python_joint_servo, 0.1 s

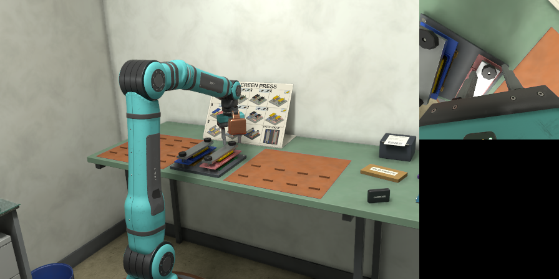R joints 18 3 108 0 69 137, 637 -189 75, 0 0 -100, 43 -91 0, 55. Base. Camera -1101 -532 683, 92 23 -32, 22 -97 -7
arm.servo_j([0.317, 0.047, 1.878, 0.002, 1.211, 2.385])
arm.gripper.move(0.055)
base.move(0.000, 0.000, 0.000)

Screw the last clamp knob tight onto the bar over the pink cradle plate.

arm.servo_j([0.317, 0.047, 1.875, 0.002, 1.216, 2.389])
